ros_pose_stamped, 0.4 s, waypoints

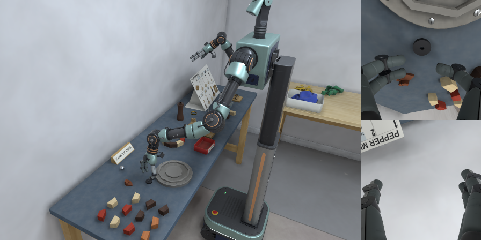R 531 -276 455, 71 4 -70, 11 98 17, 126, tips 0 -75 146, 12 74 147, -12 74 147. L 409 606 48, 9 23 -97, -87 50 3, 44, tips 0 31 129, 12 -30 131, -12 -30 131. Base. Camera -237 1484 1028, 40 -77 -50, -89 -47 2
right_pose: {position: {x: 0.5314, y: -0.2764, z: 0.4554}, orientation: {x: 0.084, y: 0.918, z: 0.059, w: 0.384}}
right_gripper: {position: 0.1261}
right_thumb: {thumb_x: 0.0000, thumb_y: -0.0749, thumb_z: 0.1456}
right_index: {index_x: 0.0115, index_y: 0.0737, index_z: 0.1467}
right_middle: {middle_x: -0.0115, middle_y: 0.0736, middle_z: 0.1467}
left_pose: {position: {x: 0.4089, y: 0.6064, z: 0.0477}, orientation: {x: -0.496, y: 0.860, z: 0.076, w: 0.098}}
left_gripper: {position: 0.0443}
left_thumb: {thumb_x: 0.0000, thumb_y: 0.0312, thumb_z: 0.1294}
left_index: {index_x: 0.0115, index_y: -0.0302, index_z: 0.1307}
left_middle: {middle_x: -0.0115, middle_y: -0.0301, middle_z: 0.1306}
base: {forward: 0.0000, left: 0.0000, turn_left: 0.000}

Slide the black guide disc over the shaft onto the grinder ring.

right_pose: {position: {x: 0.5313, y: -0.2767, z: 0.4555}, orientation: {x: 0.084, y: 0.918, z: 0.058, w: 0.384}}
left_pose: {position: {x: 0.4080, y: 0.6067, z: 0.0015}, orientation: {x: -0.499, y: 0.857, z: 0.080, w: 0.096}}
left_gripper: {position: 0.0448}
left_thumb: {thumb_x: 0.0000, thumb_y: 0.0311, thumb_z: 0.1291}
left_index: {index_x: 0.0115, index_y: -0.0304, index_z: 0.1300}
left_middle: {middle_x: -0.0115, middle_y: -0.0305, middle_z: 0.1302}
base: {forward: -0.0001, left: -0.0001, turn_left: 0.000}
